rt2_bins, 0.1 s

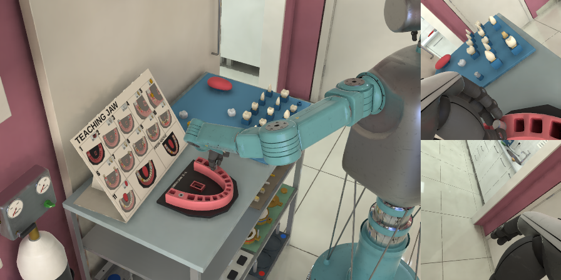R 400 -330 272, 0 0 -100, 98 -20 0, 96, tips 15 -12 123, 21 106 124, 4 106 125. L 298 542 63, -1 0 -100, -66 75 0, 13, tips 15 -32 123, 24 -60 124, 7 -61 124. Base. Camera -745 1158 1133, 68 -39 -63, -49 -87 1

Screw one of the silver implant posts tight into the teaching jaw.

0 128 128 128 128 128 128 0 128 128 128 128 128 128 128 128 128 128 128 128 129 128 160 222 128 128 128 128 128 128 128 128 128 128 128 128
